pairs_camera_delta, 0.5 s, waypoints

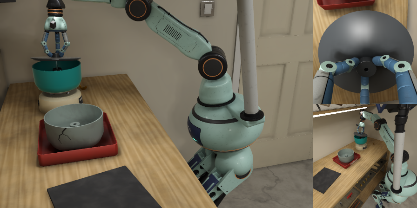R -414 -210 1399, -3 98 20, -94 -9 33, 32, tips 0 -21 145, 22 13 146, -23 13 146. Base. Camera 585, 0 -92 -38

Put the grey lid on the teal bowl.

position x=+0 y=+8 z=-1 rotation rx=+8.6 ry=+0.0 rz=-1.3 grip=-15 thumb thumb_x=+0 thumb_y=+21 thumb_z=-11 index index_x=-30 index_y=-16 index_z=-19 middle middle_x=+32 middle_y=-17 middle_z=-20 | base forward=+0 left=+0 turn_left=+0.0
